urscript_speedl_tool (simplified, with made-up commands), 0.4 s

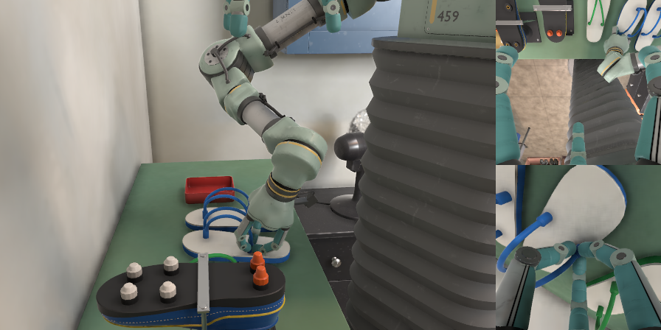R 9 441 710, -32 91 27, -5 27 -96, 6, tips 0 -12 145, 7 4 145, -10 7 145. L 24 15 530, 0 100 0, -59 0 81, 142, tips 0 82 147, 71 -41 147, -71 -41 147. Base. Camera 1257, 0 36 93, 100 0 0

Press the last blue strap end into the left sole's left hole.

right: speedl(in_tool([0.005, 0.002, 0.009, 0.00, 0.00, 0.00]), a=5)
right: rq_move(205)
right: set_thumb([0.000, 0.000, 0.000])
right: set_index([0.000, 0.000, 0.000])
right: set_middle([0.000, 0.000, 0.000])
left: speedl(in_tool([0.000, -0.002, 0.000, 0.00, 0.00, 0.00]), a=5)
left: rq_move(0)
left: set_thumb([0.000, 0.000, 0.000])
left: set_index([0.000, 0.000, 0.000])
left: set_middle([0.000, 0.000, 0.000])
set_base([0.000, 0.000, 0.000])
